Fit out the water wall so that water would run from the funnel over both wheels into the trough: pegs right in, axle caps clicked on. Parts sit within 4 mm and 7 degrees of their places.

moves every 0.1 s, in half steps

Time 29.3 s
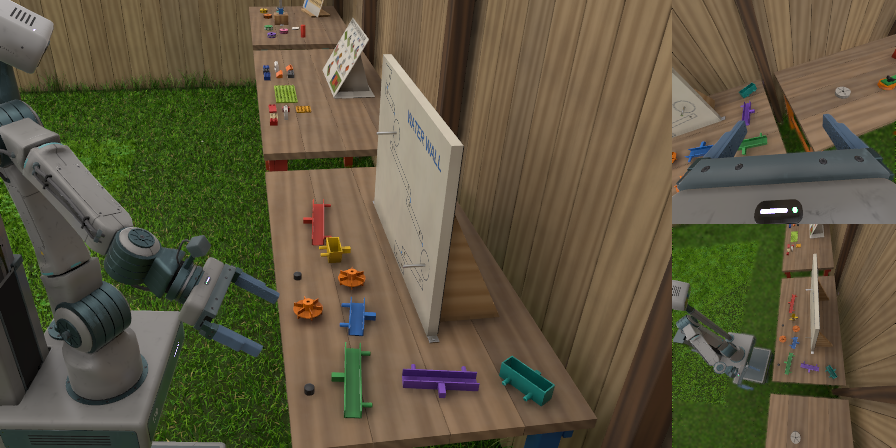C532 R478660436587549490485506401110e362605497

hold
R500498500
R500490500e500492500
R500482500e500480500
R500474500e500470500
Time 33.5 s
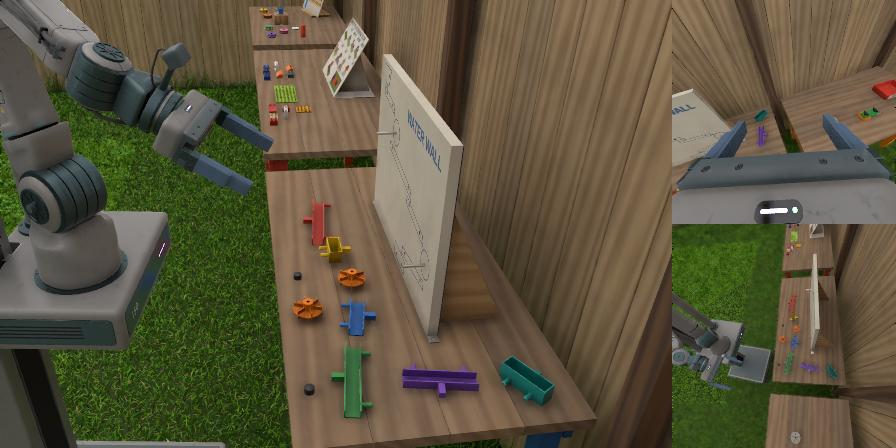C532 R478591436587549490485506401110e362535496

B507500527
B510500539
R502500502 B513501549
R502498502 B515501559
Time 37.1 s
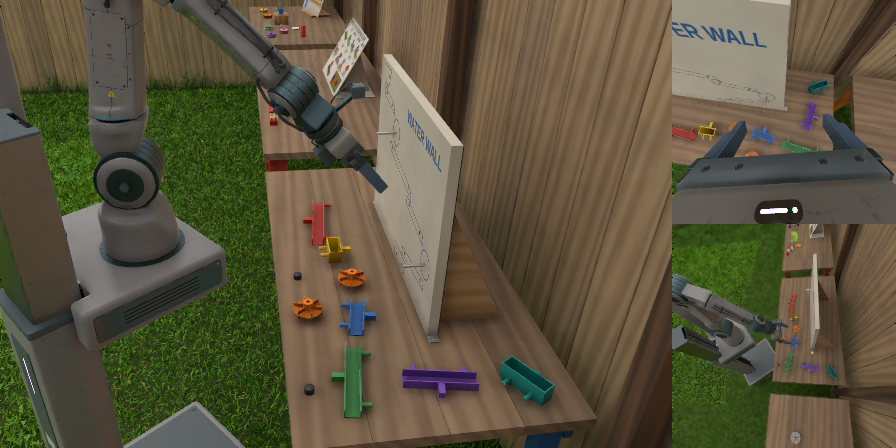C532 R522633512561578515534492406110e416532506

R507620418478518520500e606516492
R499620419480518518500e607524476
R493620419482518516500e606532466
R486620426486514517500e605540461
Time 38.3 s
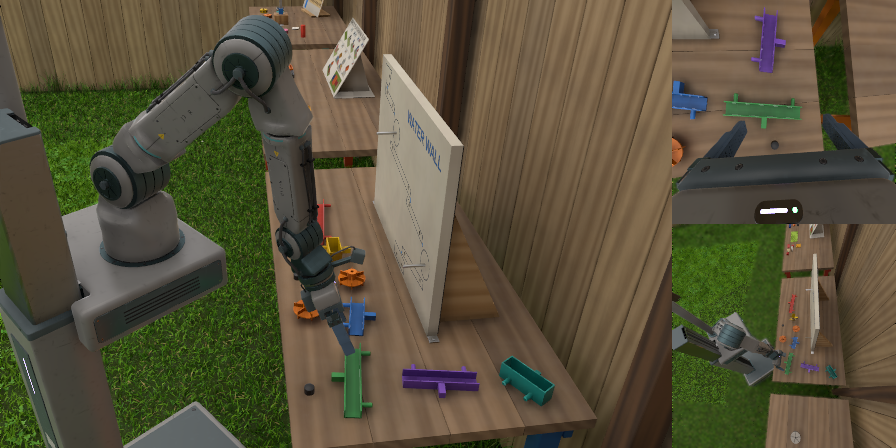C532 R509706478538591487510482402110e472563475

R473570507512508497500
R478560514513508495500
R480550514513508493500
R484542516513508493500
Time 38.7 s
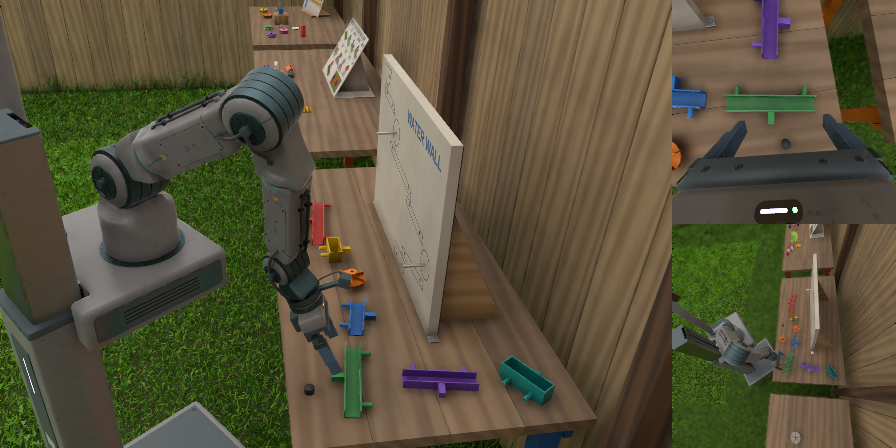C532 R505718481541591493504491400110e477579461

R486536517513508493500
R490528517511508495500
R492522515509506495500
R495516511507504495500
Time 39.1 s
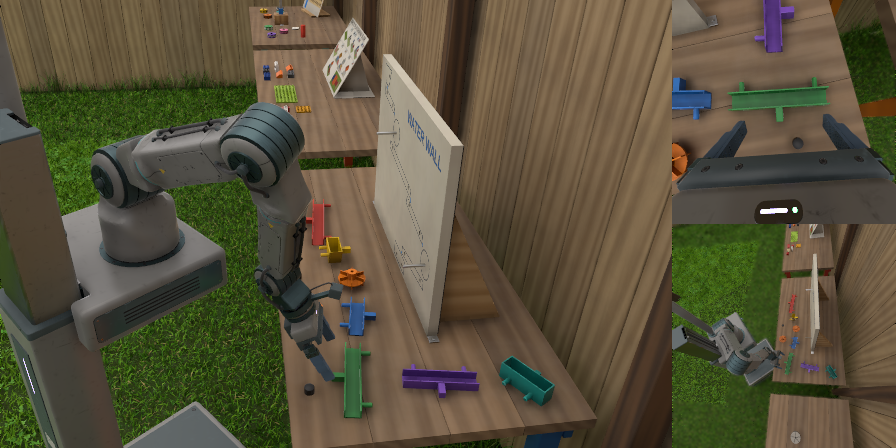C532 R503724485544590498499498400110e477589452

R497510508504504496500
R500504504
hold
R500500500
hold
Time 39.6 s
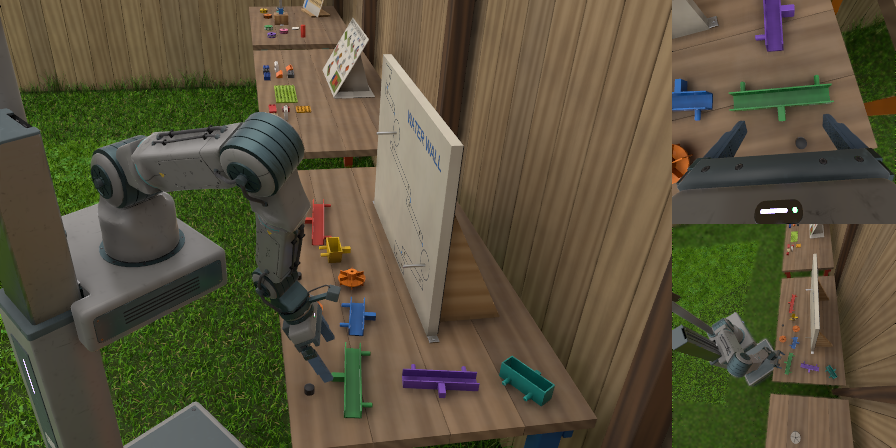C532 R502725485545589498497500400110e477592450

hold
R500500500500500500460
R500500500500500500460
R500500500500500500460
R500500502500500500467
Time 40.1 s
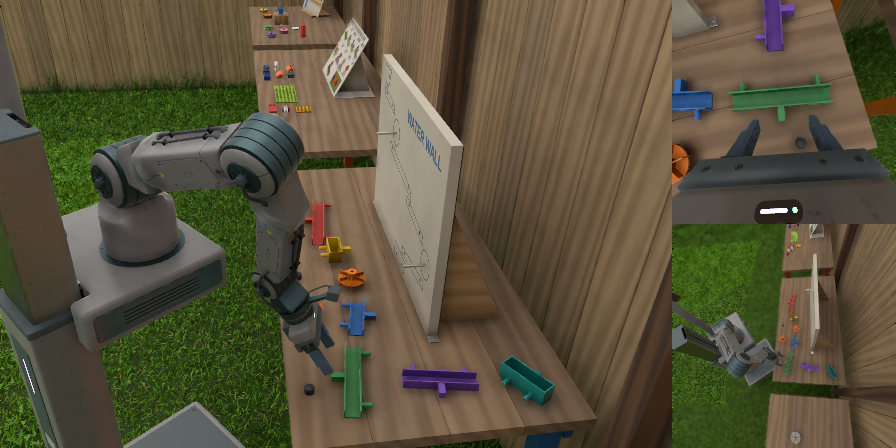C532 R502725485545589498497500400068e477592450

hold
hold
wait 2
R502504500
R504510500
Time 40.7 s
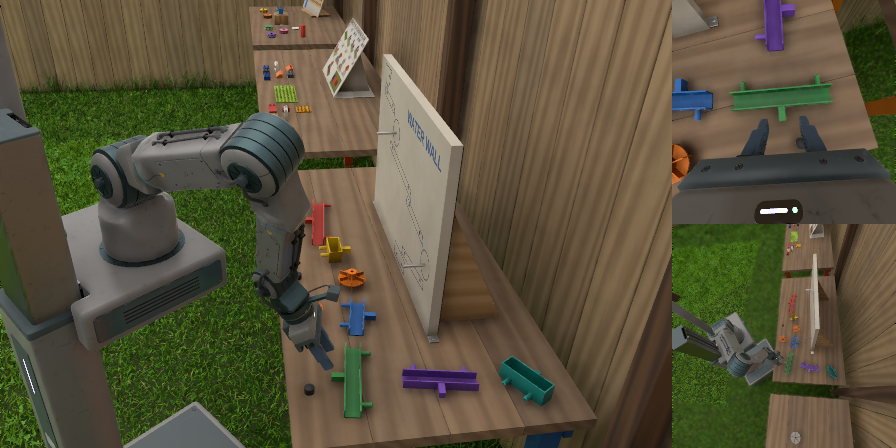C532 R502725485545589498497500400044e477592450

R512524503502500500500
R515538506
R517548506
R516550504
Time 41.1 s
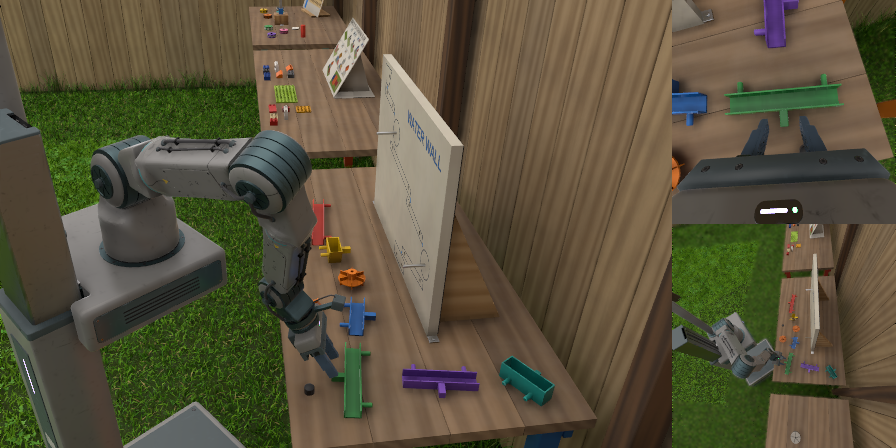C532 R505733486545589499497500400044e480600450

R512544501
R508534499
R504520498
R502508500
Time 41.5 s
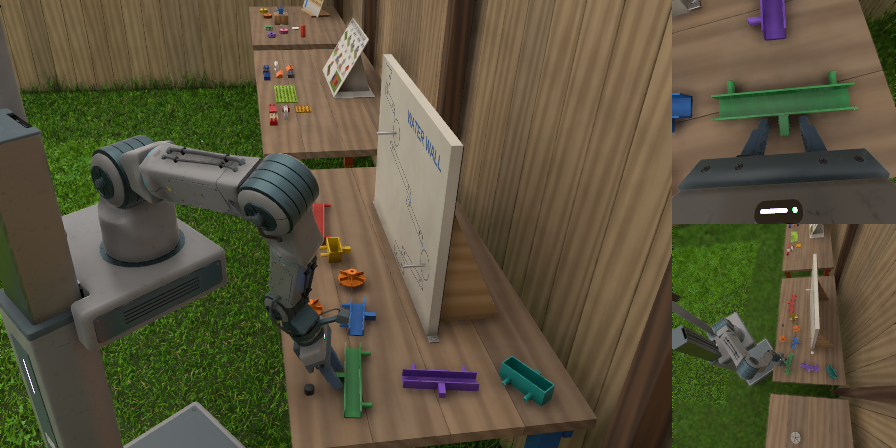C532 R507740486545589499497500400044e482607449

hold
hold
R500500500500500500460
R500500500500500500460
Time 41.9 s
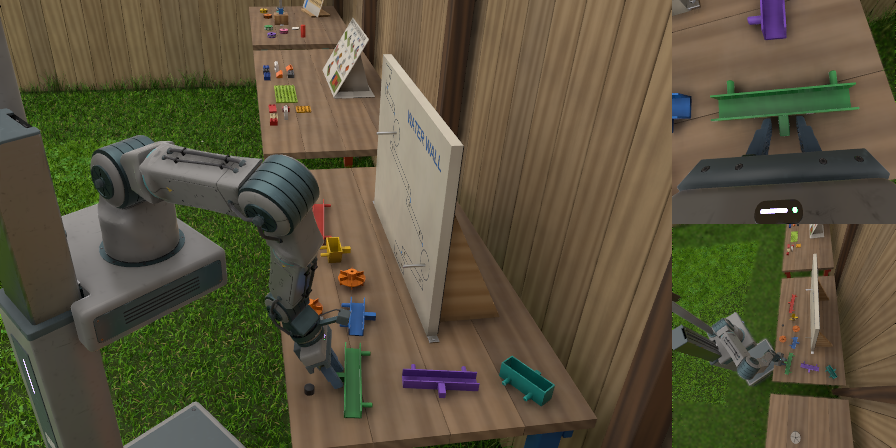C532 R507740486545589499497500400020e482608449

R500500500500500500465
hold
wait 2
R500496500
R500490502
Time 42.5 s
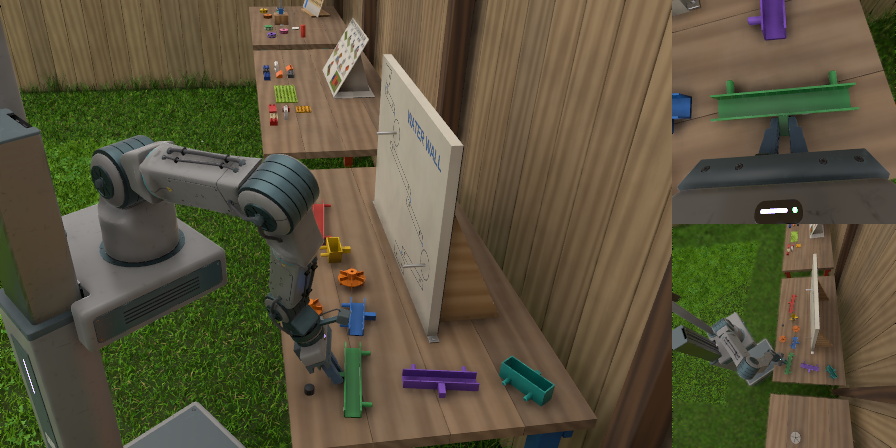C532 R507740486545589499497500400013e482608449

R501474510e502472514
R504458521e505458525
R509448545498498498500e513454542
R512444570496496496500e524456559
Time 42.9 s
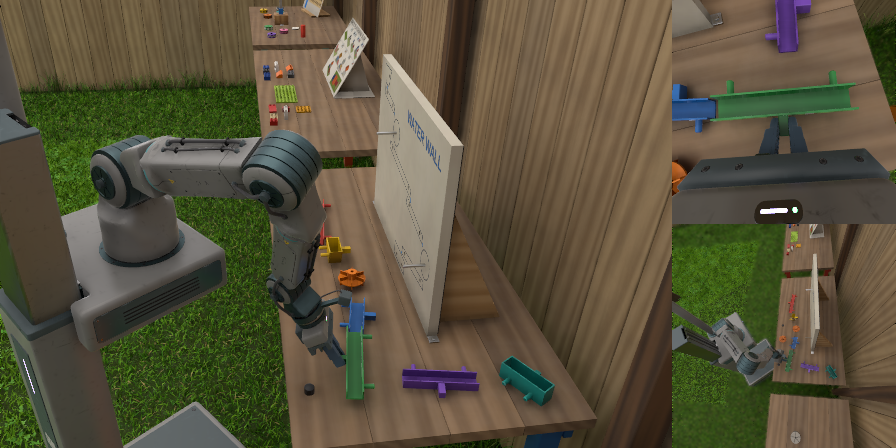C532 R509731493546589499498500400013e484600454

R516446592497496494500e532462574
R519450603497496494500e536468591
R518454607497496494500e534470594
R520454609497496494500
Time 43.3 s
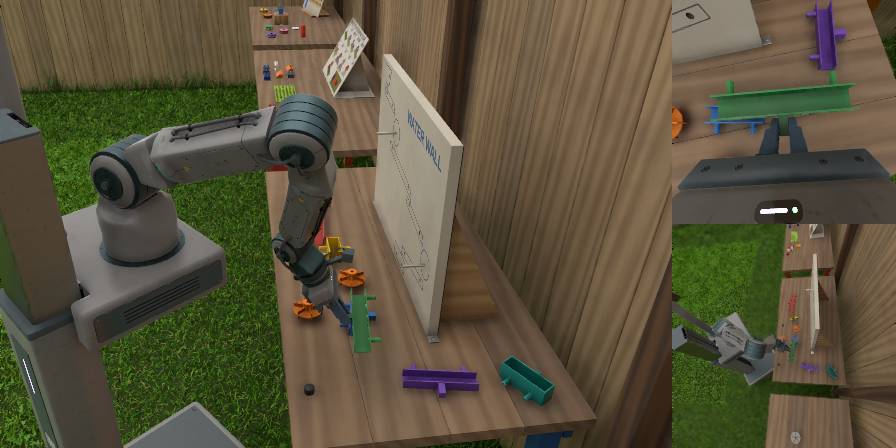C532 R513720515550586498501497400013e490592472

R522462607496496496500
R528472608496494498500
R536492607494492501500
R545508604492492503500
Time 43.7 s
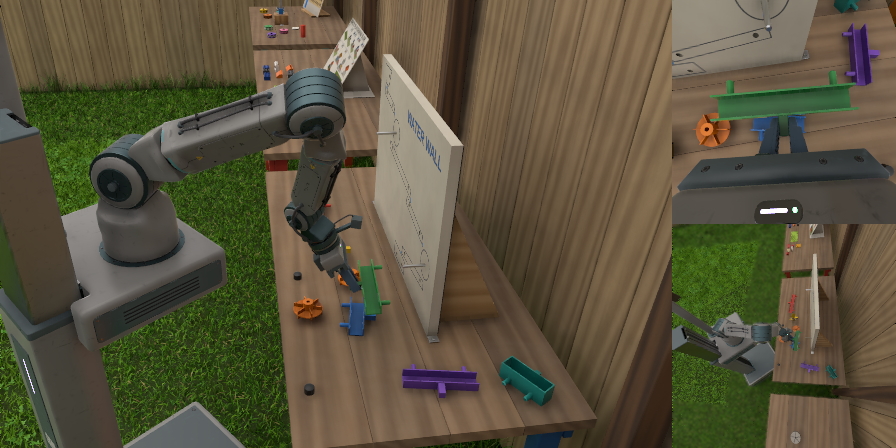C532 R519717537551586497505493400013e495589493

R551518602491492505500
R551524598493490505500
R545522586493492505500
R535518568493494505500e506526557
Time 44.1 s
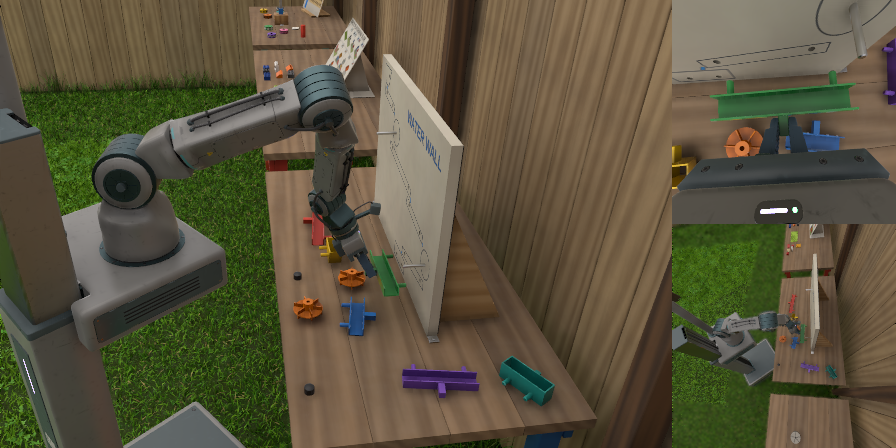C532 R530721557548588494511487402013e497593513

R521510545
R512504521500496502500
R505502507500498500500
hold
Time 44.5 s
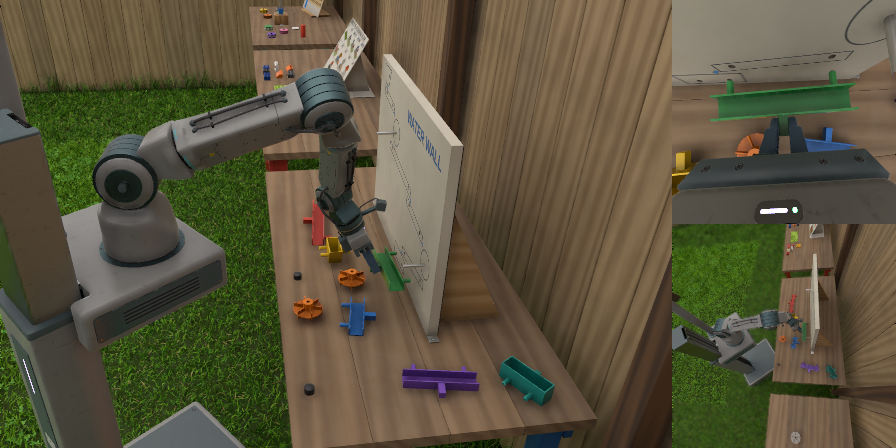C532 R532723561547588494514486402013e498596518

R500500500
hold
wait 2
R502500500
R506498499
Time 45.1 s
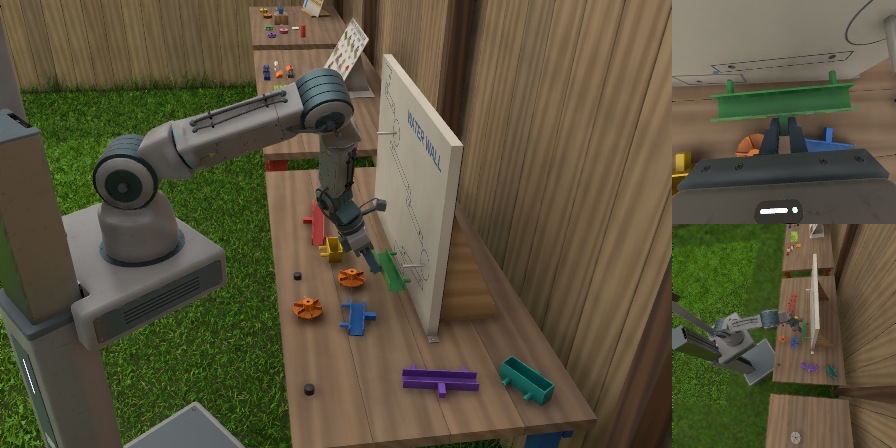C532 R532723561547588494513486402013e498596518

R512498497
R520498498
R522500500
R520500502
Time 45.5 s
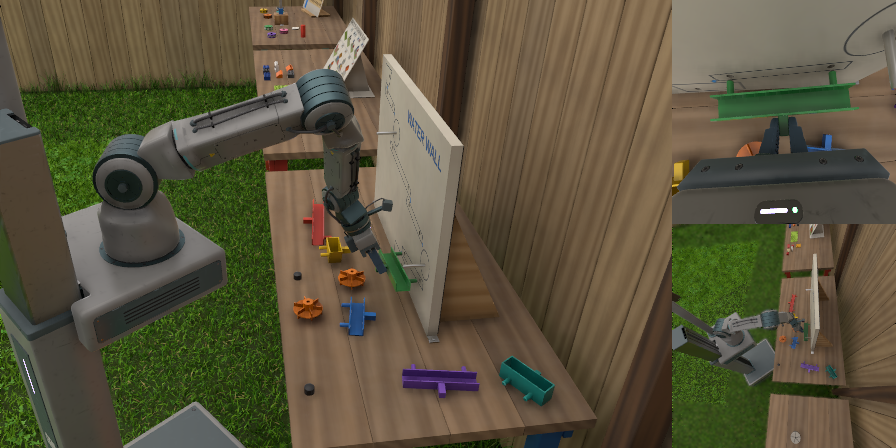C532 R536723561547588494513486402013e498596518

R518500502
R516498502
R510500501
R506498501
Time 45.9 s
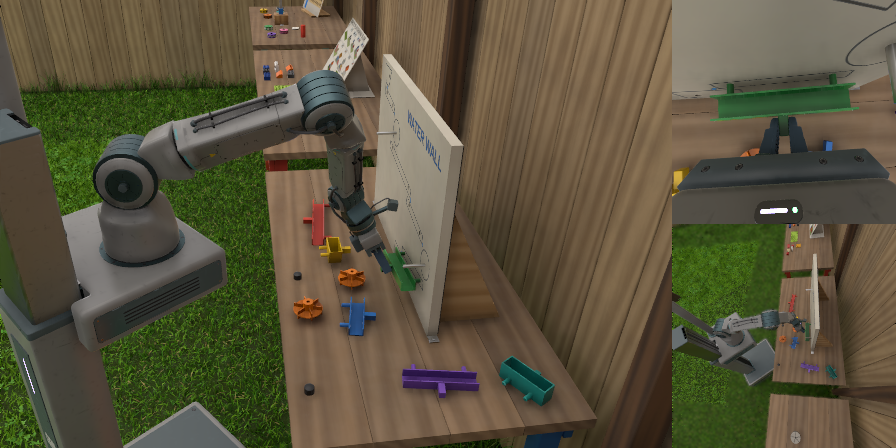C532 R539723562546588494513486402013e498597518

R502498500
hold
hold
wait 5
R504498500
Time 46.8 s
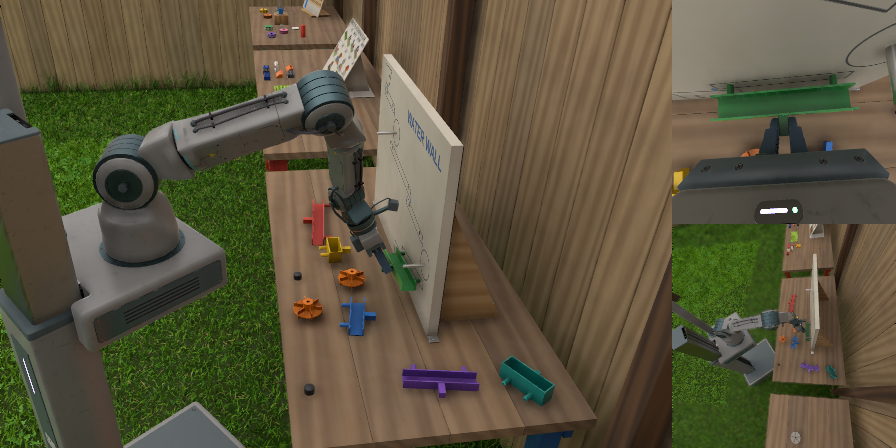C532 R539723561546588494514486402013e498597518

R510498503
R516498504
R522498502
R520498502
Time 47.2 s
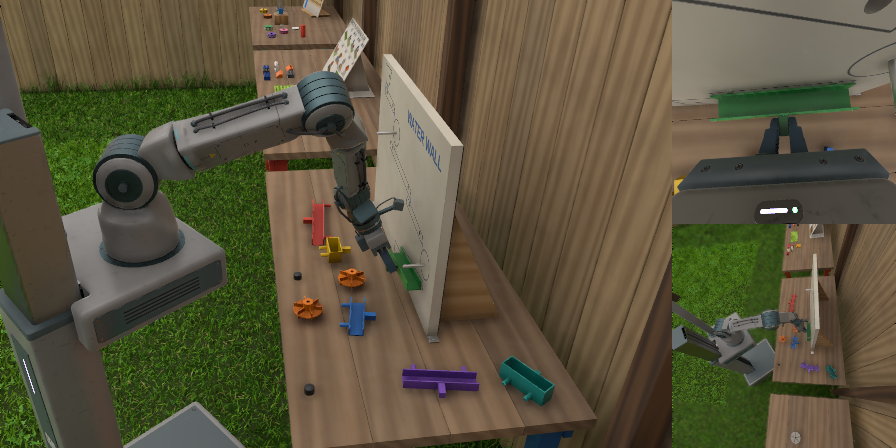C532 R542723562546589494514486402013e498597518

R512498501
hold
hold
R506498501500500498523
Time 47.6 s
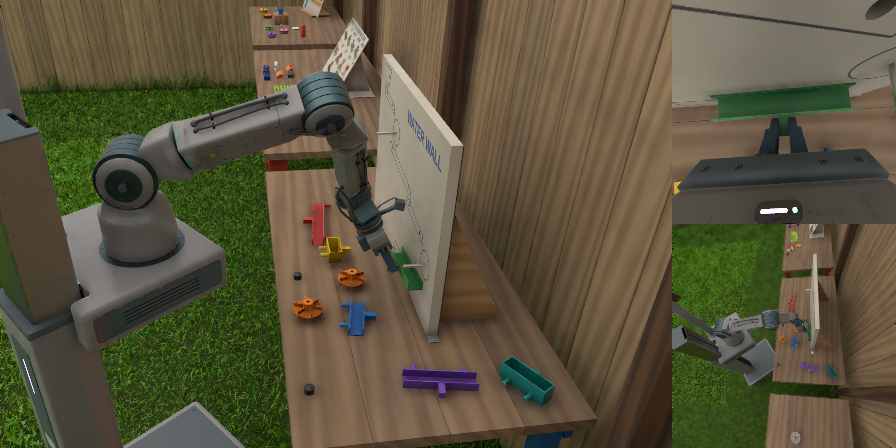C532 R543723562546589494514486402013e498598518

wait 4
R502500500
hold
hold
R498500500
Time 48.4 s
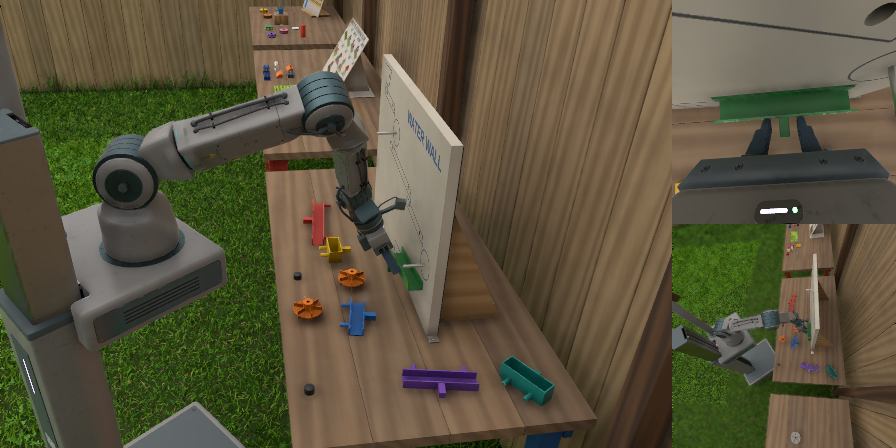C532 R543722562546588494513486402036e498598519

R490500497
R475498493
R461496488500496500500
R461496471500488500500
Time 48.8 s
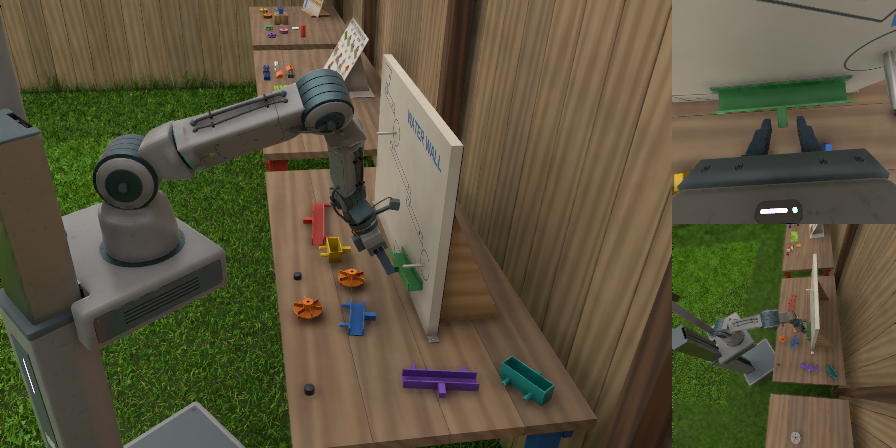C532 R539722561547588494514486402036e498596518

R475500451502480500508
R500502430504470500500
R520504414504462500500
R531504405504458500500
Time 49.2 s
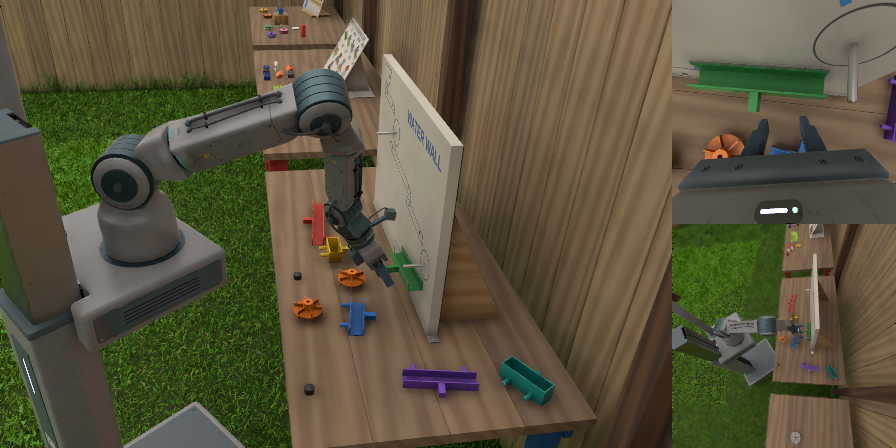C532 R537722550547588504531488406044e497592503

R535504401506456499500
R535504401506454499500
R535504401506454501500
R535504403506454503500
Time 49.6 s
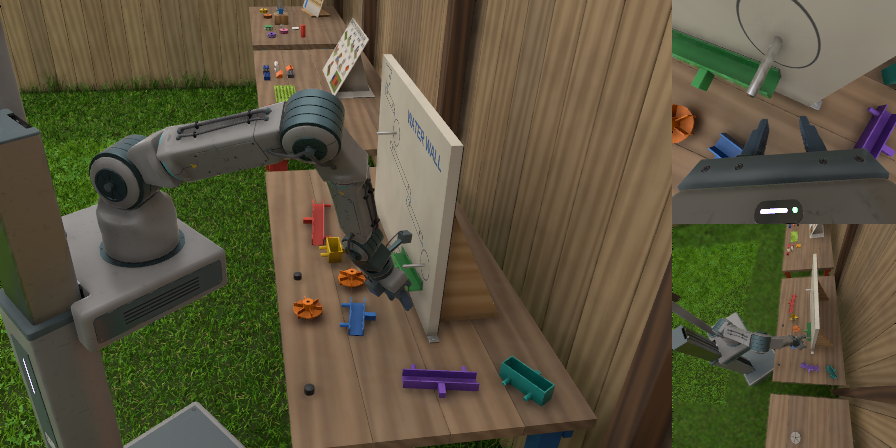C532 R545723527542588524563492423044e493594479

R533504401506454503500
R533504399504454500500
R533506401504454500500
R533504401506454503500
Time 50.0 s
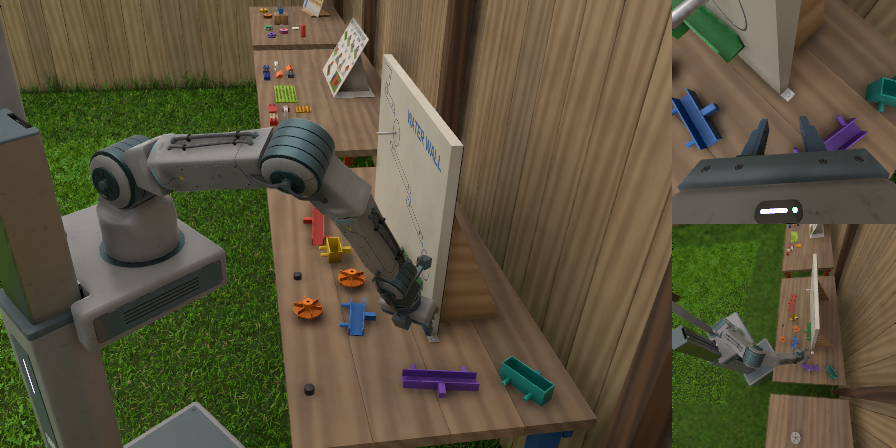C532 R552724505529587539585495448044e488600462

R531504401506456505500
R529504401504456502500
R529506405504456502500
R526504414504462502500
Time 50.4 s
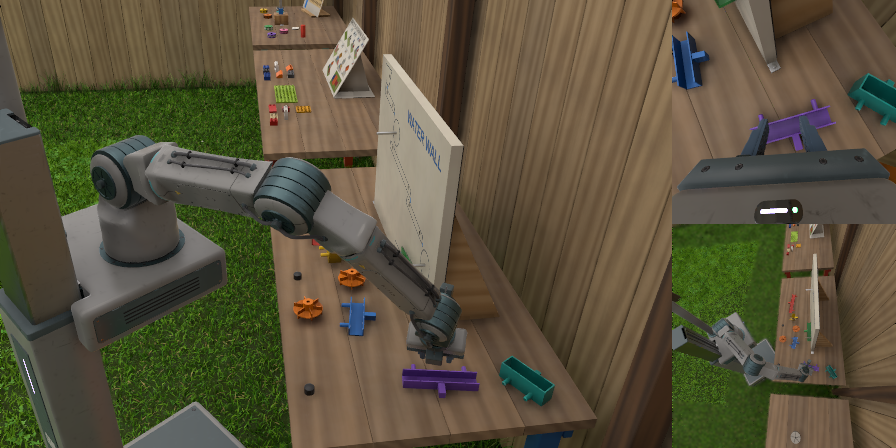C532 R559725484512586549598498479044e487613454

R520502432502470502500
R513500457500480502500
R506500479500490502500
hold
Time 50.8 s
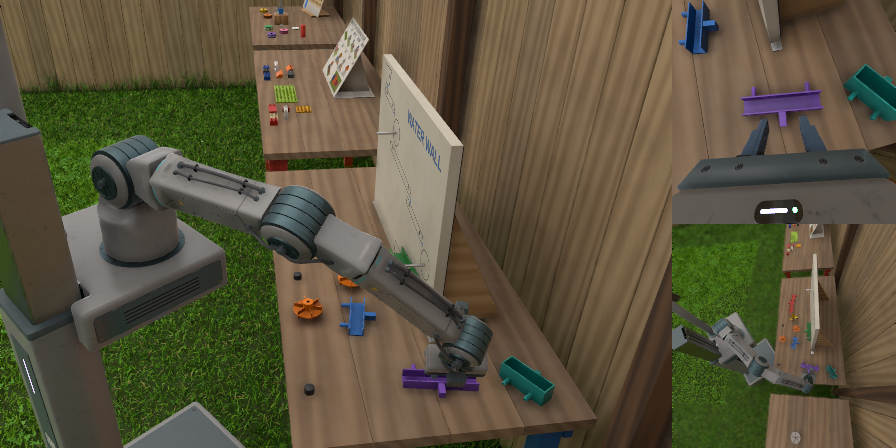C532 R562726474503586551600500495044e489624455

R500500498
hold
hold
hold
R500504502
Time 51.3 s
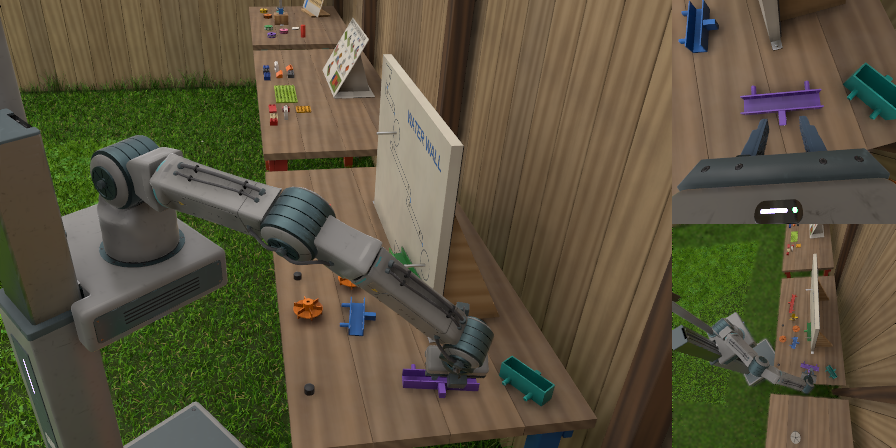C532 R562726473503586551600500495044e489624455

R500510504500498500500
R497526508
R495540511
R496550514
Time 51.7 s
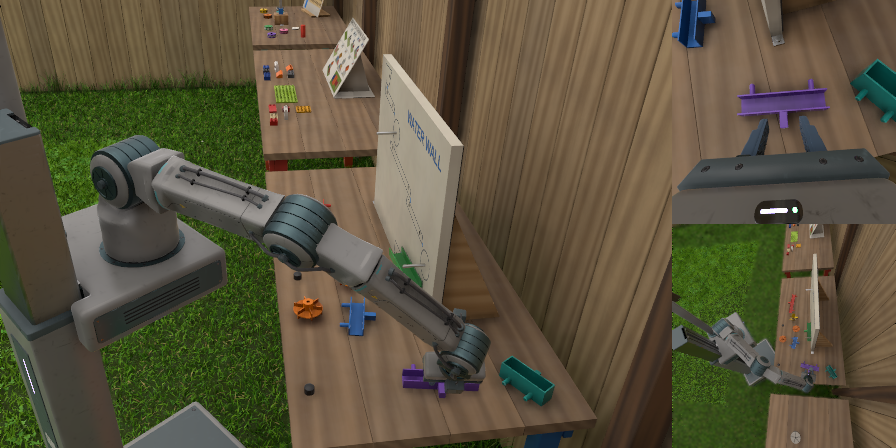C532 R561732475502586551600500496044e490628456

R498550514
R499544512
R499532508
R502518504
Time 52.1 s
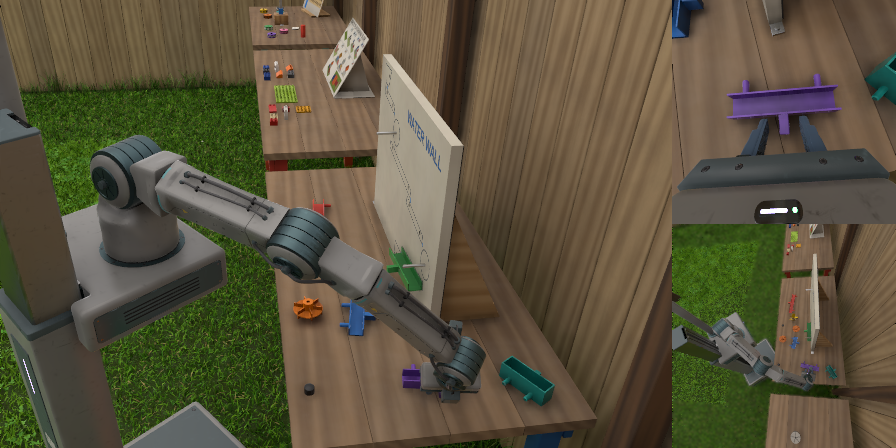C532 R561740477502586551600500496044e491635459

R502508502
R500502502
hold
hold
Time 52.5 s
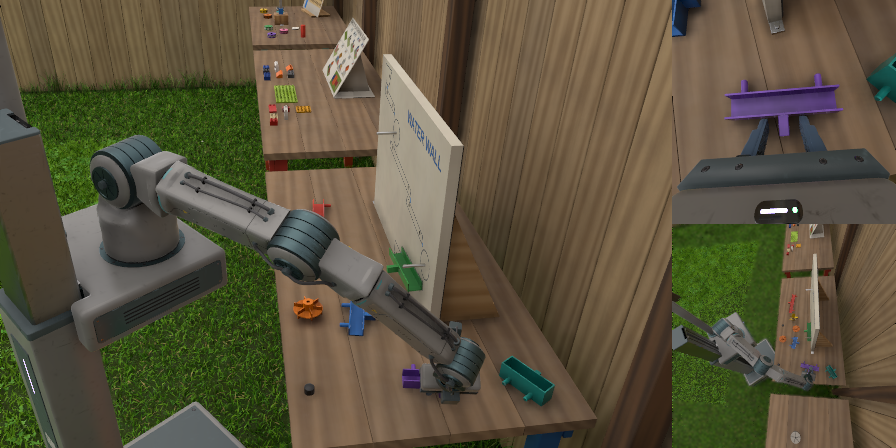C532 R561741478502586551600500496044e491636459

R500500500500500502460
R500500500500500502460
R500500500500500500474
hold
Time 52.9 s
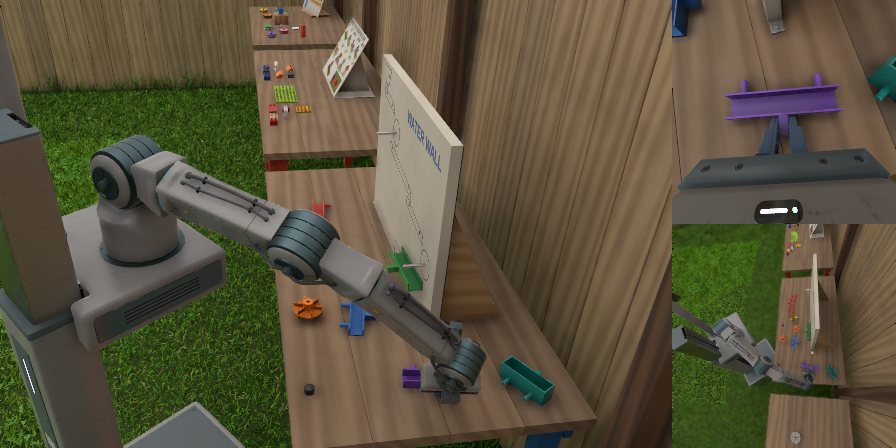C532 R561741478502586551600501496013e491637459

hold
hold
R500496500
R500488500
R500468500
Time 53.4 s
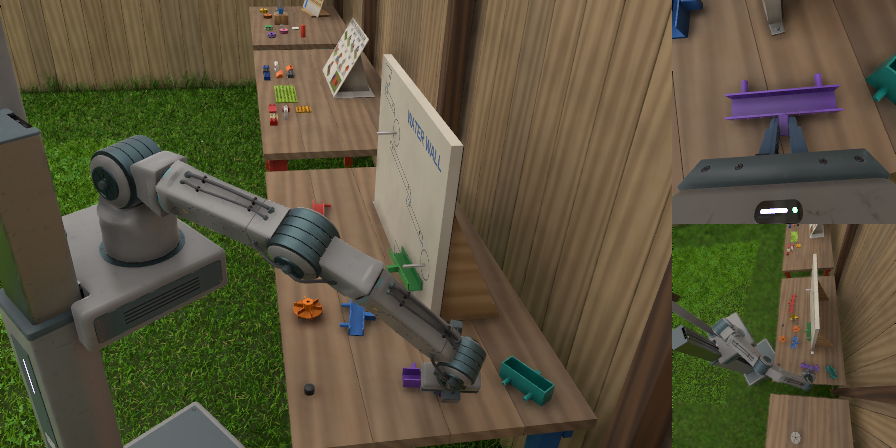C532 R561740478502586551600501496013e491635459

R498450502e496452481
R493436505500502500500
R487430513500506502500
R469436529500516502500
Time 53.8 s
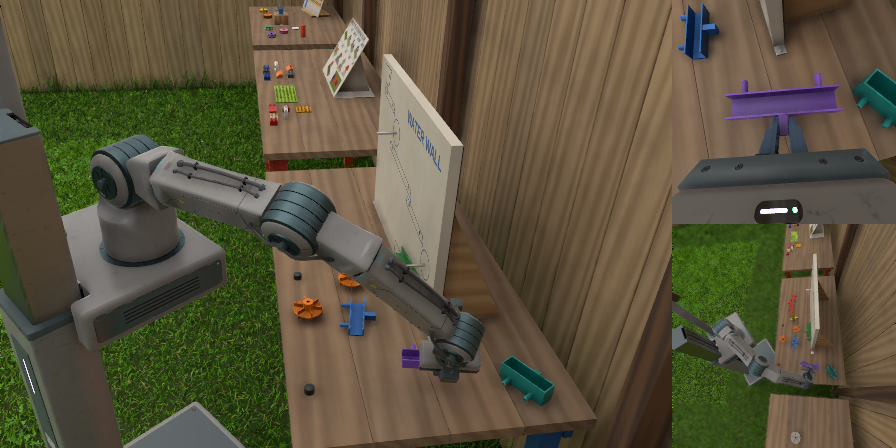C532 R559726479503586551600501492013e489622456

R448448547500524502500
R429458558502532504500
R418466567502536504500e461408486
R413472573502538504500
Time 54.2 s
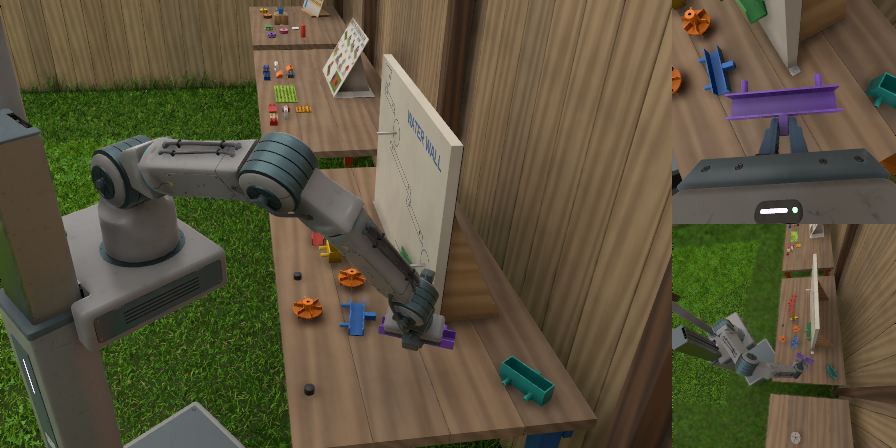C532 R544718492514586549595502468013e482600452

R413472575504538504500
R413472573504538504500
R413472573504538504500
R415470573502538504500
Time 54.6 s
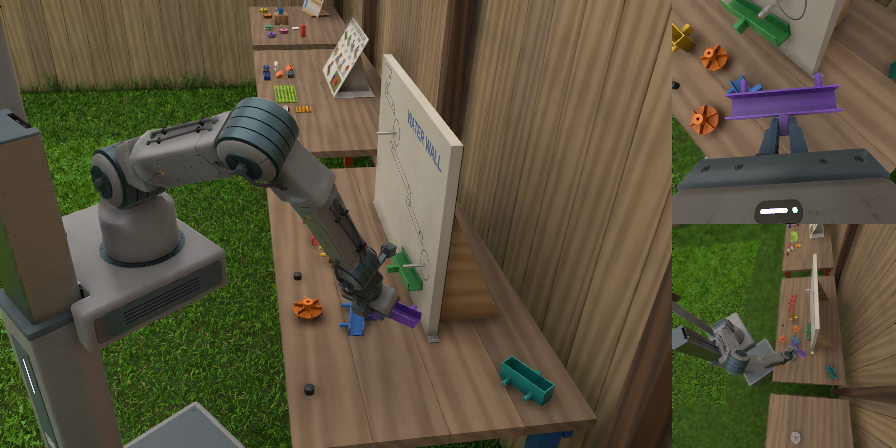C532 R526711508526586545581506442013e475587452

R423470576504540504500
R444468582504540504500
R466464589504538502500e517486532
R489460599504538502500e532484554
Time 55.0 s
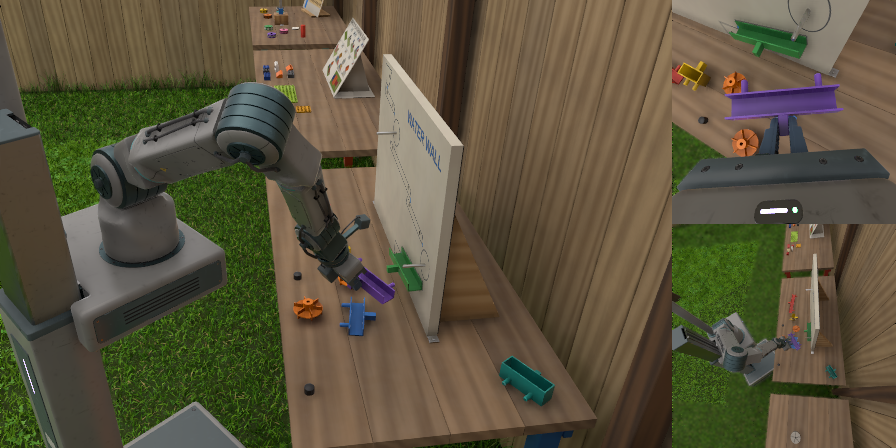C532 R516704526536586537561509421013e474582454

R502458605504540502500
R508458606504540502500
R512458606504538500500
R512458606504538500500
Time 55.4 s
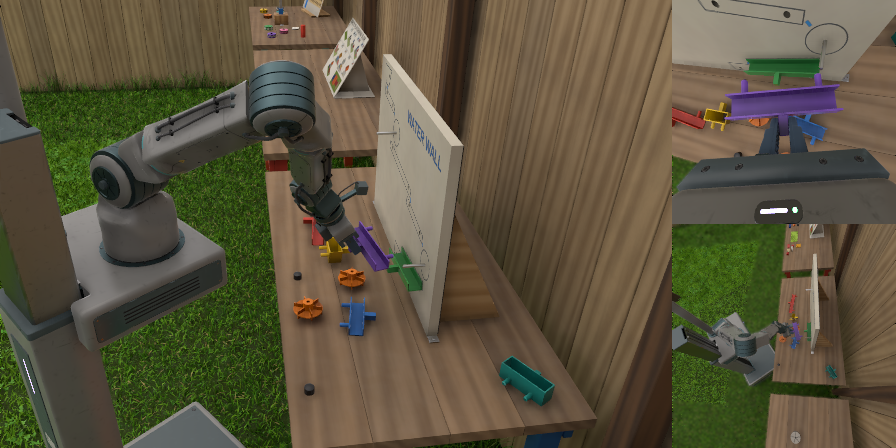C532 R518696545543585529539511408013e483579471

R517460601504538500500
R527470585504532500500
R539482567502522498500
R548498542502512498500
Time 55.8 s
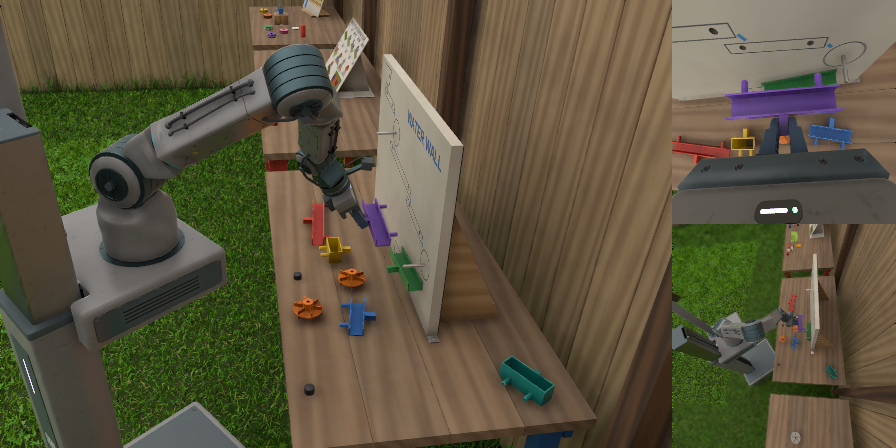C532 R524690565549585519515513402013e488578489

R548506521502506500500
R535506508
R520504502
hold
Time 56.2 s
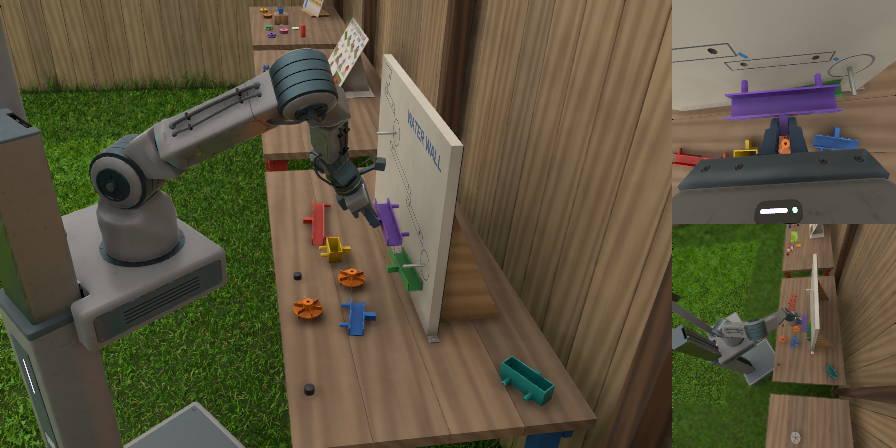C532 R531691566549585519514514402013e490580492

hold
hold
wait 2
R504500500e502506498
R508498501e502506498
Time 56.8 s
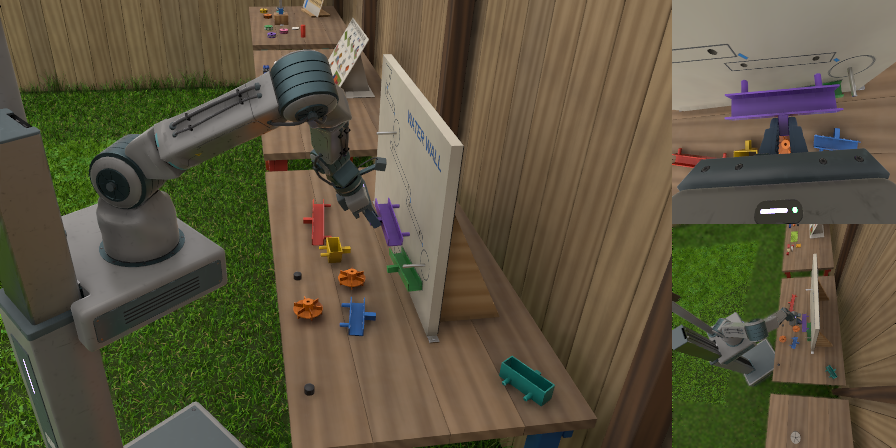C532 R531691567549585519514514402013e490580492

R514496502
R520496504
R522498504
R522498502
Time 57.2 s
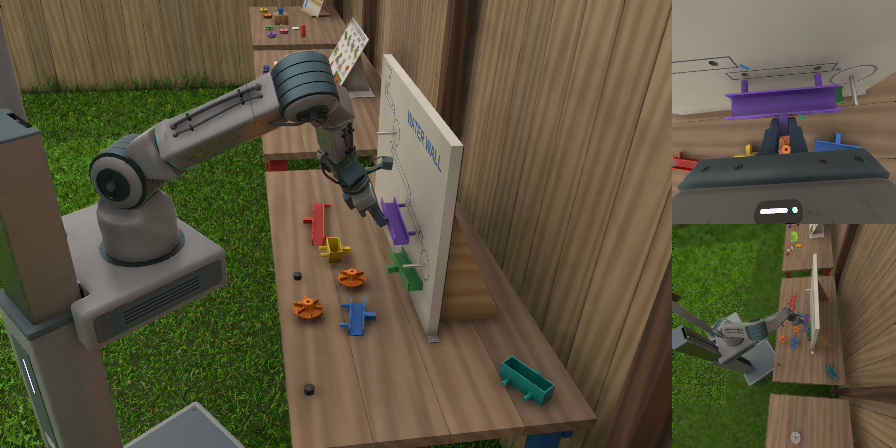C532 R535691567549585519514514402013e491581493

R520498502
R516498502
R512500501
hold
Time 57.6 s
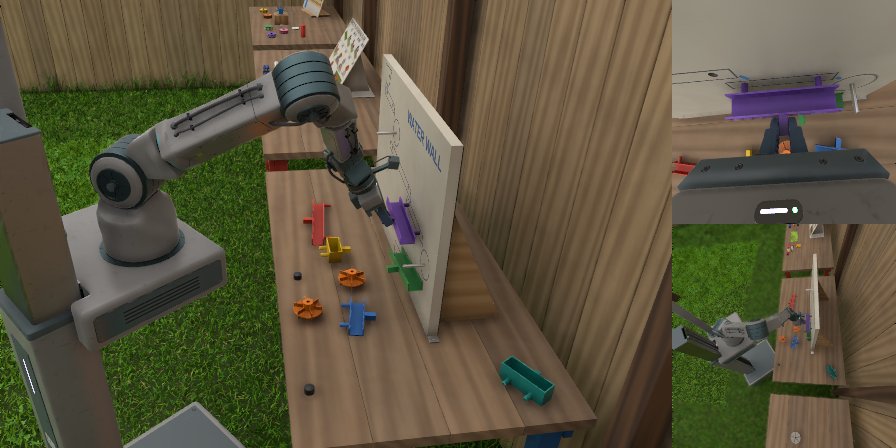C532 R539691568549585519513514402013e491581493

hold
hold
R504500500
R508500501
R516500504
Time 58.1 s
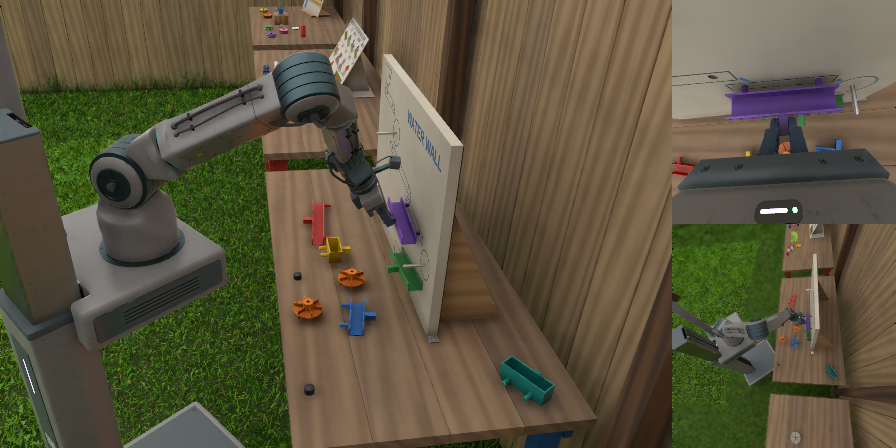C532 R539691568549585519514514402013e491581494

R522498504
R520498504
R512500503
hold
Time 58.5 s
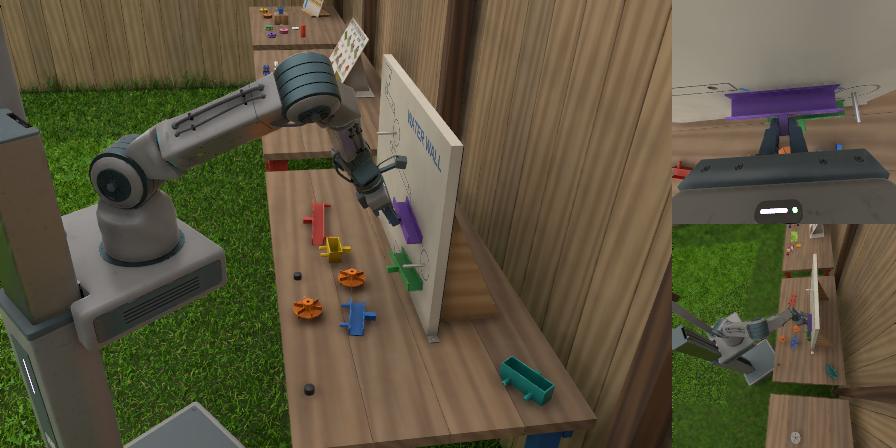C532 R542691568549585519513514402013e492582495

hold
R506500503500500500523
hold
hold
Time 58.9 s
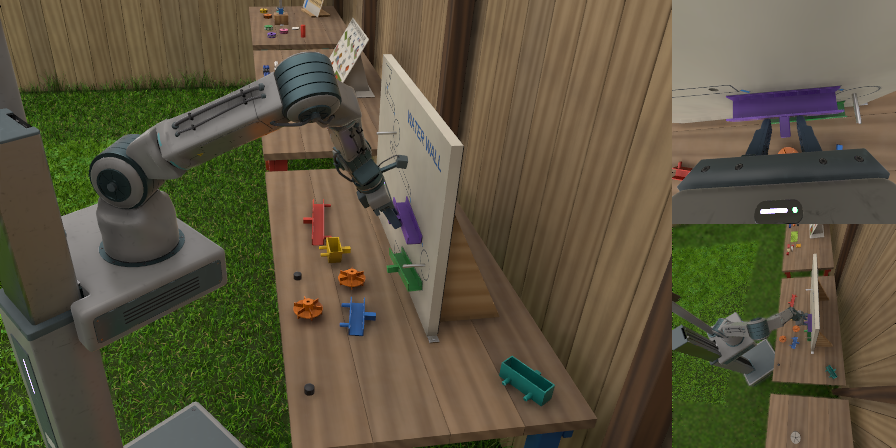C532 R543691568549585519513514402036e492582495

hold
hold
hold
R496500498
R488498497
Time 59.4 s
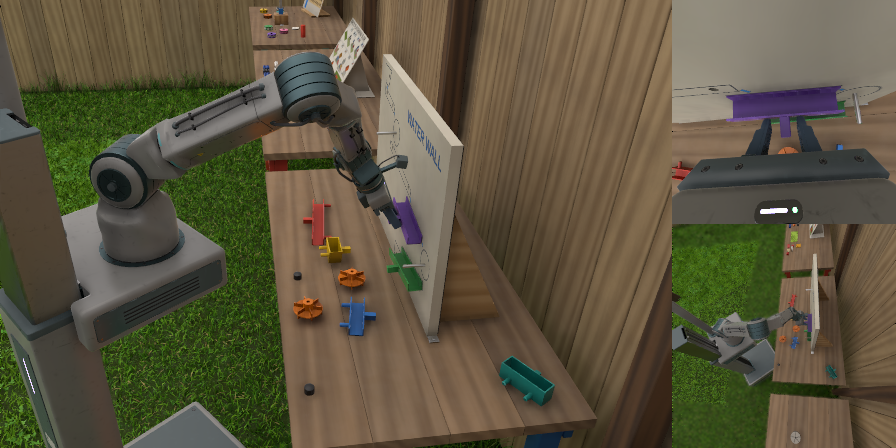C532 R543691568549585519513514402036e492582495

R470498499
R453500503500500500508
R440508517498500498500e503504508
R433516537498502498500e511514527
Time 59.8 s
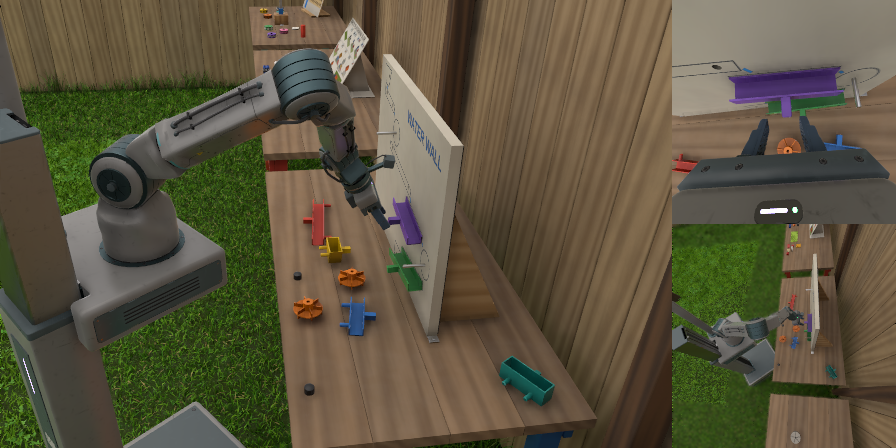C532 R534691569550585518513513402044e491581495

R435528563496504498500e522530559
R441536580496504496500e525542583
R444540590496504496500e523550597
R443540592494504495500e516552604
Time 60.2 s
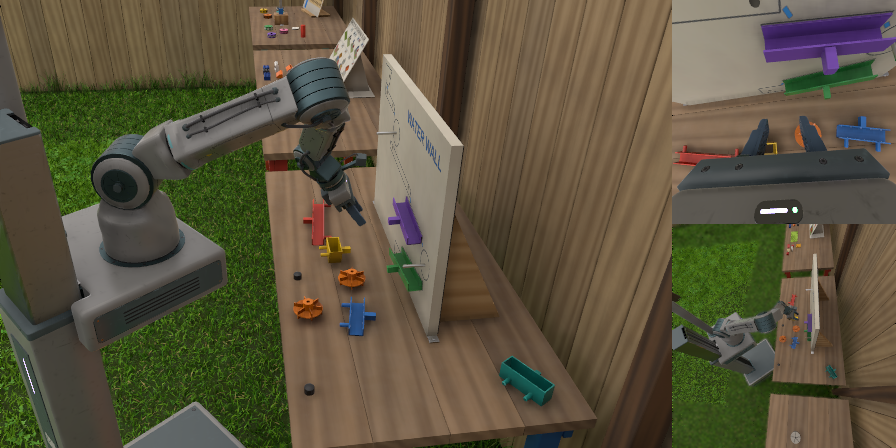C532 R522697583552584516511511401044e496589511

R443540594494504495500
R445542594496504496500
R445540592496504496500
R443540592496504496500e482558609
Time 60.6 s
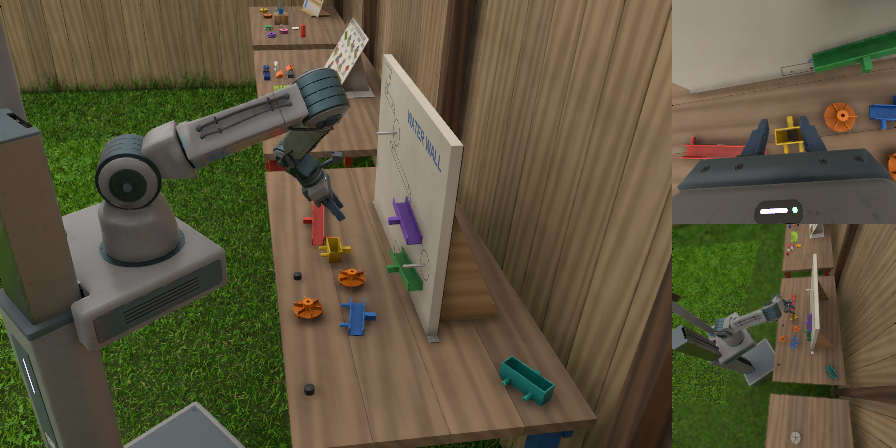C532 R509707605556582510508507401044e495600535

R443540594497504494500e474562606
R443540594497504494500
R443540594496504496500
R443540594496504496500
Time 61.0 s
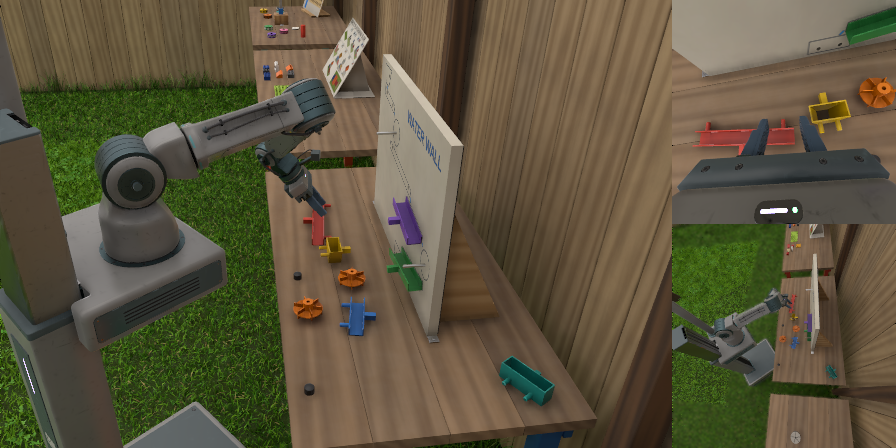C532 R497715625559580506505504400044e488613557

R443540592496504496500
R446538591496504496500
R453532577498504496500e440558570
R461526562498504496500
